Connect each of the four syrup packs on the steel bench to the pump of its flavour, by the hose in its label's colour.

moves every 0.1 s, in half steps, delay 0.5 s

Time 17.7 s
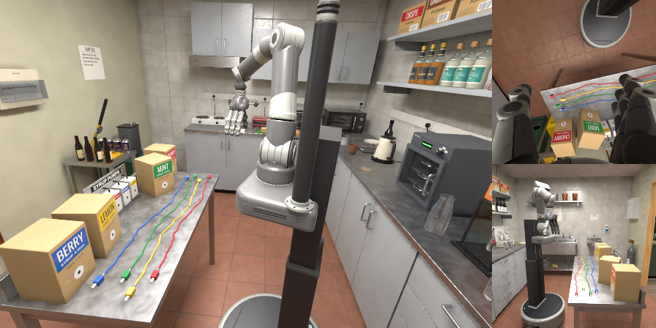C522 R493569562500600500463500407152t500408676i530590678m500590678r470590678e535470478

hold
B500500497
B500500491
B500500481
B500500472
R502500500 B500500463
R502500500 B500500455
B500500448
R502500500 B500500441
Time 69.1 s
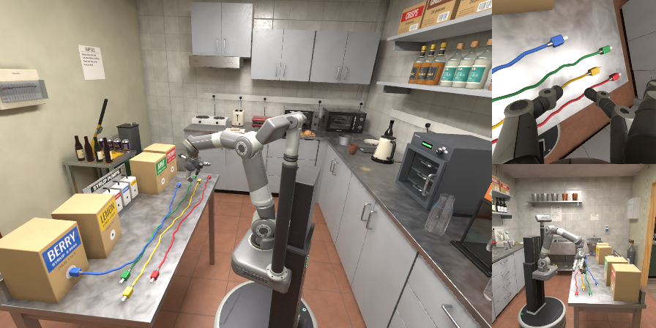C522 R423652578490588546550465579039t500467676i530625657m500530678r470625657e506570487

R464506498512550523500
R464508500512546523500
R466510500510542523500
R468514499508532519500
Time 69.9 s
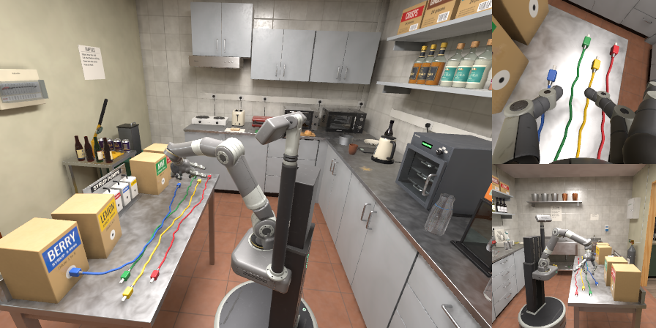C522 R408655578503580559598487514039t500467676i530625657m500530678r470625657e486576481

hold
hold
hold
hold
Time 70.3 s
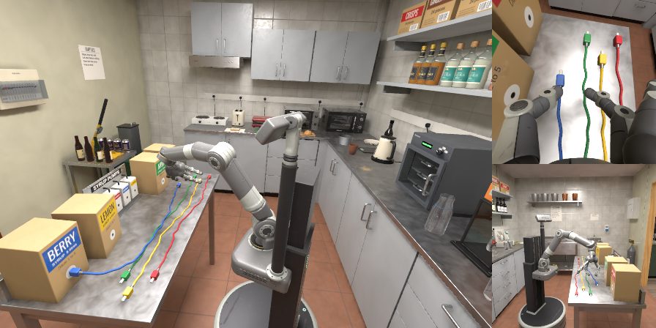C522 R402659579505579562600495498039t500467676i530625657m500530678r470625657e477582480

R491508509
R482518520
R472532531
R468540535500498500500
R477544526
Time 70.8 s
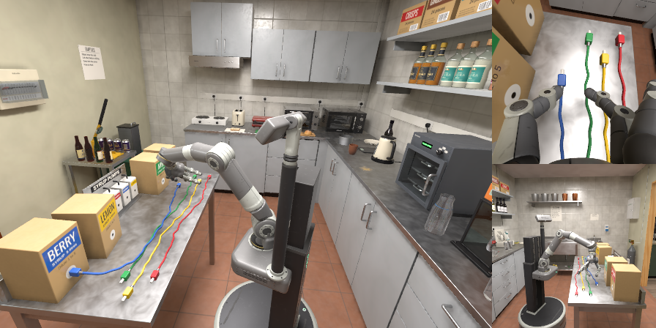C522 R402659579505579562600495499039t500467676i530625657m500530678r470625657e476582480

R491542513
R499530506
R502520502
R502510500
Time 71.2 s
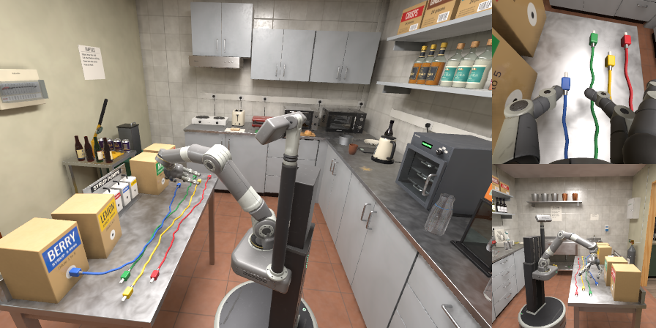C522 R398663582505579561600495498039t500467676i530625657m500530678r470625657e471586482

hold
hold
Rt500508500m500492500
Rt500511500m500489500
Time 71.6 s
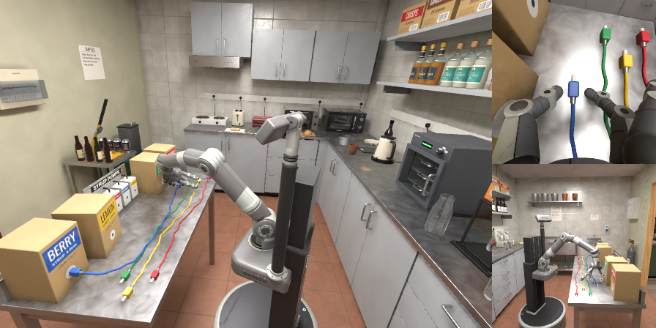C522 R395672586505579562600494499039t500467676i530625657m500530678r470625657e466590484

Rt500512500m500488500
Rt500512500m500490500
Rt500504499i500499501m500493498r500499501
Rt500516493i500496503m500473487r500496503
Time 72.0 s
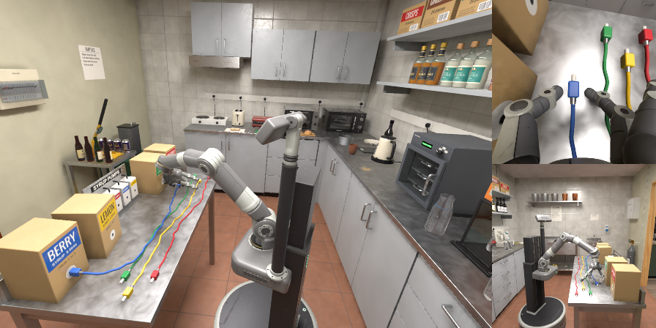C522 R395673587504579562600495499039t500468676i530625657m500530678r470625657e466590484

Rt500529485i500493506m500455472r500493506
Rt500535480i500493506m500449465r500493506
R500502500t500536480i500492506m500448464r500492506
Ri500492506r500492506
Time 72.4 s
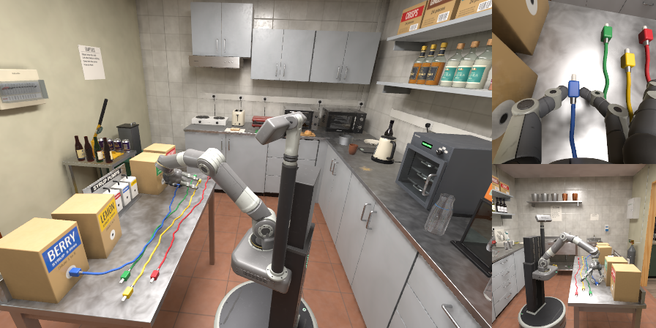C522 R395673586504579562600495499018t500478676i530625657m500519679r470625657e466590484

Ri500492506r500492506
Ri500492505r500492506
Ri500492505
Ri500515488r500509492
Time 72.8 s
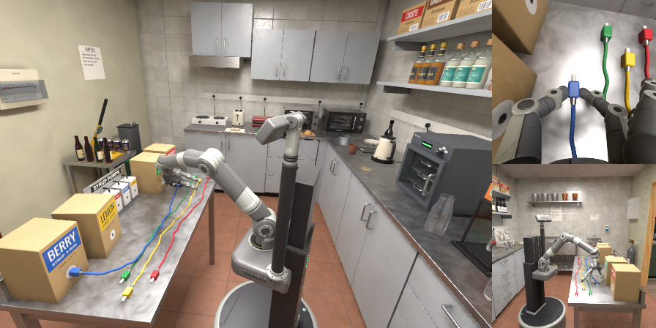C522 R395673586505579562600494499014t500480675i530617664m500518677r470620661e466590484

Ri500519486
Ri500517486
hold
hold
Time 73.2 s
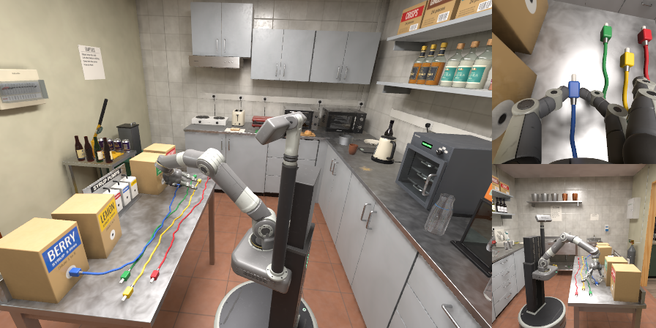C522 R395673586505579561600494499014t500480675i530608670m500518677r470617663e465591484

Ri500505495
hold
hold
hold
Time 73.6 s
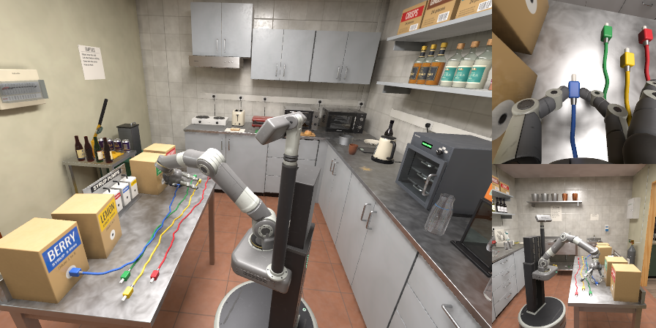C522 R395673586505579562600494499014t500480674i530622659m500518677r470626656e465590484

hold
R502480500
R510458501498498500500
R534440504492490499500
R561436509484480496500
R581440511474472495500
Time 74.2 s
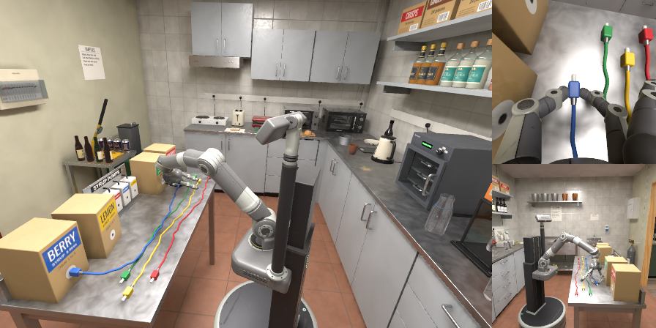C522 R395673586505579562600495499014t500480674i530623658m500518677r470626655e466590484

R592450508466464494500
R597454494462462494500
R603452481462464494500
R604454469467468492500
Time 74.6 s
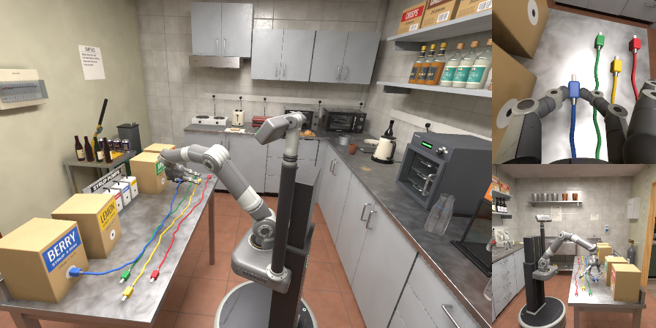C522 R400664587502581559600494505014t500480674i530623658m500518677r470626655e471586485

R607460461473474491500
R609464460479476492500
R611466458483476492500
R611468458485476494500
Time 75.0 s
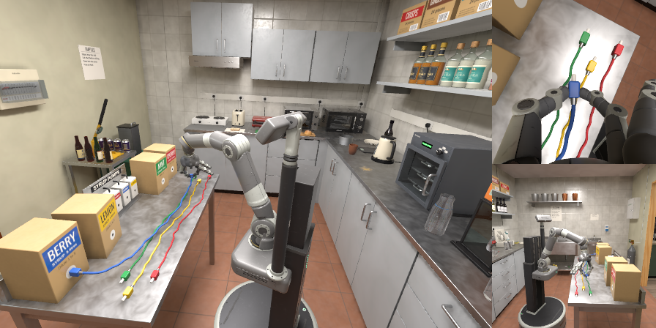C522 R420653586493593537594494533014t500480674i530623658m500518677r470626655e492575492

R609470458487474495500
R589476457494466495500
R557484456500458500500
R498494441504460504500
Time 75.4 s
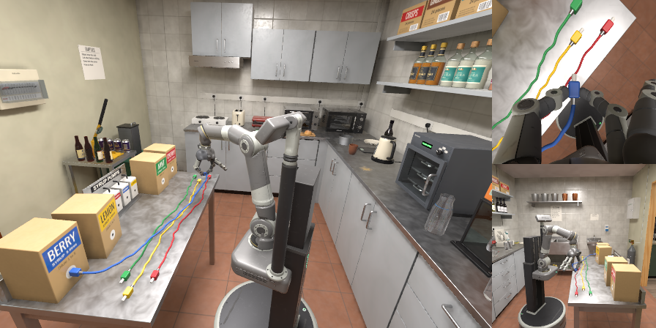C522 R444644577492598519585497552014t500480674i530623658m500518677r470626655e511569490

R444502425507466511500
R415506416509472513500
R411506416508478515500
R406508423508478517500
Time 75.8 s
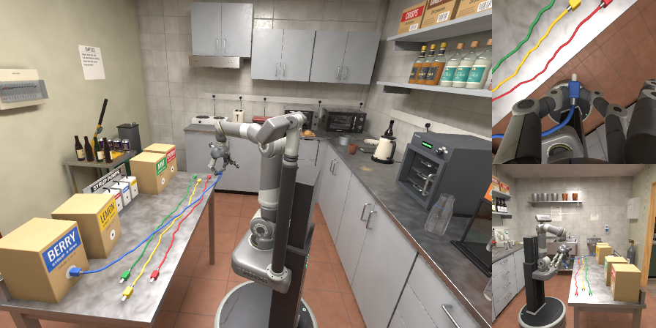C522 R465638568490599512571499571014t500480674i530623658m500518677r470626655e531567483

R401512431508478519500
R396514436508478521500
R394514442508480521500
R391516448506480521500
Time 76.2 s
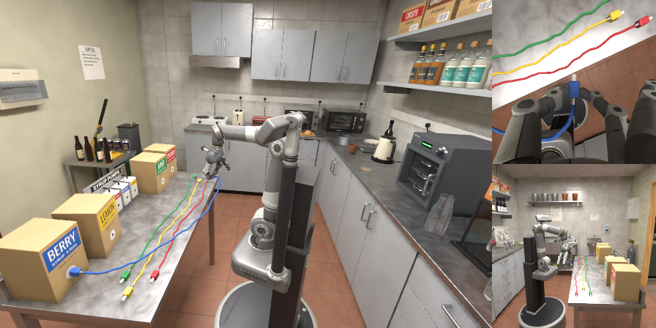C522 R452638551478597514552499586014t500480674i530623658m500518677r470626655e543567479

R388516454506482519500
R386518459506484517500
R383520463504484517500
R382524471504486515500
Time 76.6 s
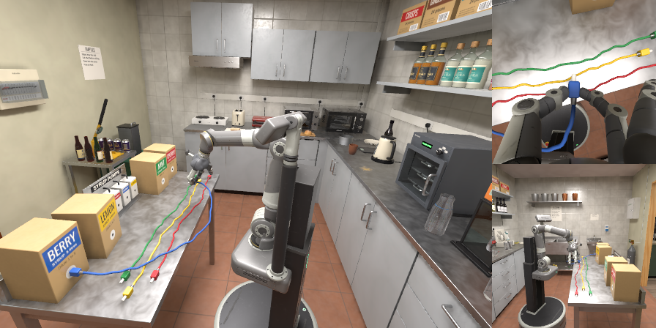C522 R430640536463592516537499593014t500480674i530623658m500518677r470626655e543567479

R382528479505486513500
R383538487503488510500
R388546498503490508500
R401552503501492508500
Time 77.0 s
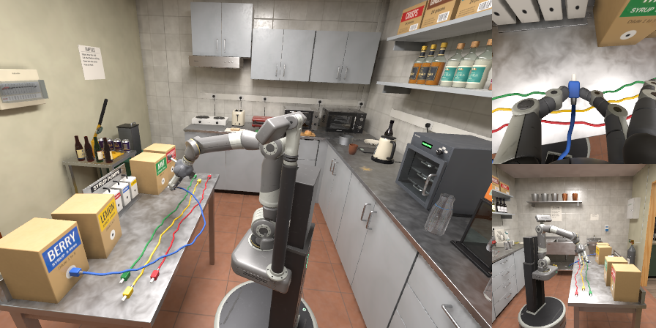C522 R405644526450586514524498597014t500480674i530623658m500518677r470626655e532567481

R417550507501494506500
R433536509
R443522506
R461510504
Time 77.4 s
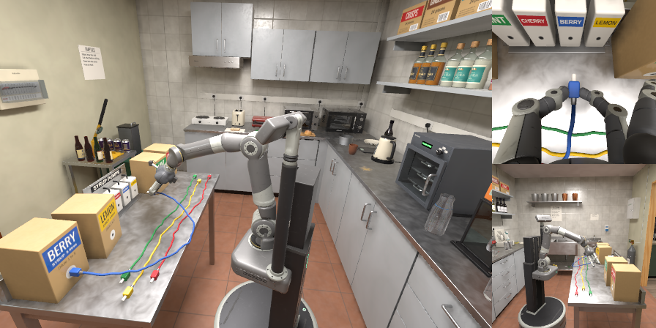C522 R377652522443581511514497599014t500480674i530623658m500518677r470626655e506569484

R477504504500500502500
hold
hold
R500500500
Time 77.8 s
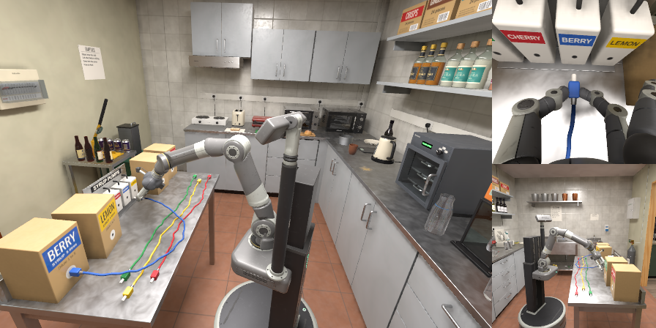C522 R362660523441580510511496599014t500480674i530623658m500518677r470626655e494573486

hold
hold
R494496501
R490494503
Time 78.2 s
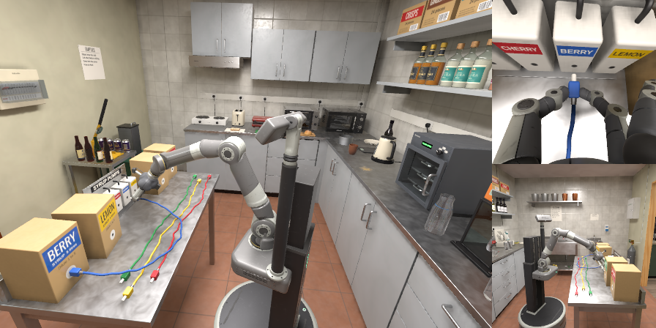C522 R358661524440580509511497599014t500480674i530623658m500518677r470626655e488576487

R486498502
R484500500500498500500
R482500500
R484500502
R486498502
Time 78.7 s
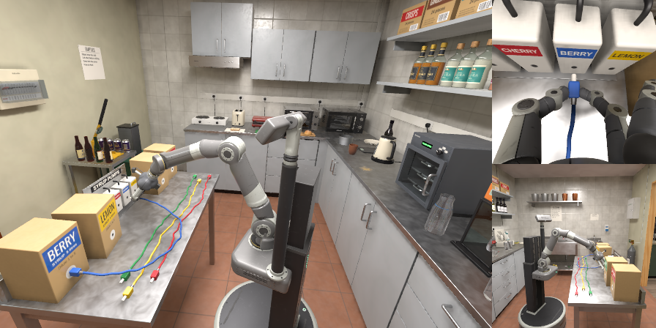C522 R357660524440580510511497599014t500480674i530623658m500518677r470626655e487576487

R488500501
R490500501
hold
hold
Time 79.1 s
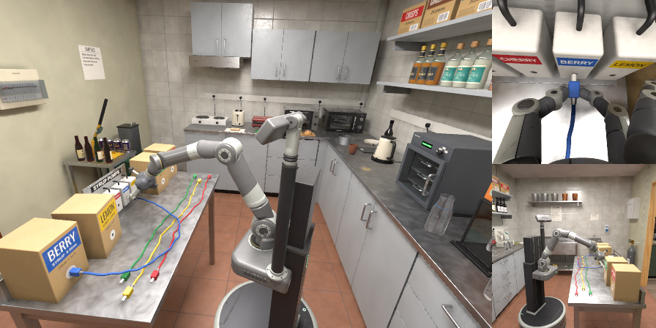C522 R353660524440580509510497599014t500480674i530623658m500518677r470626655e485577487

hold
R492500501
R484502500
R480502502
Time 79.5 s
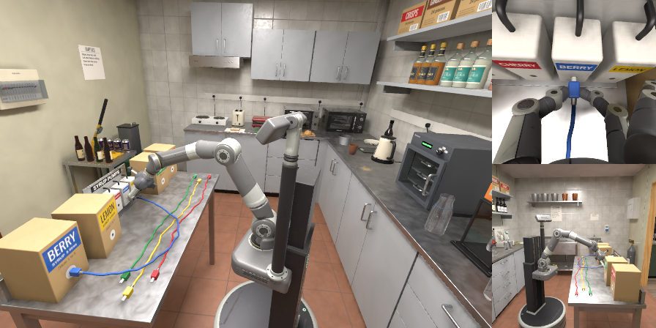C522 R352660524440580509510497599014t500480674i530623658m500518677r470626655e483578487

R476504501
R472506501
R472508503
R474504503
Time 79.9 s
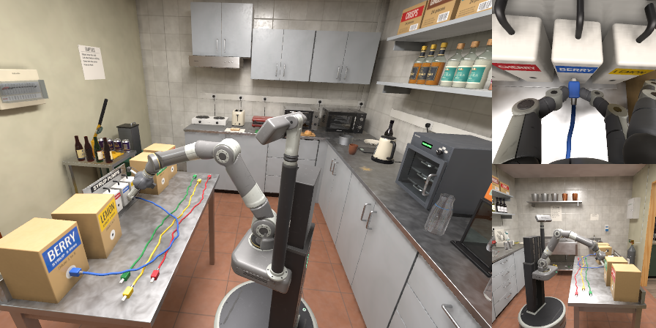C522 R351660524440580509510497599014t500480674i530623658m500518677r470626655e483579488

hold
hold
R482504502
R488502501
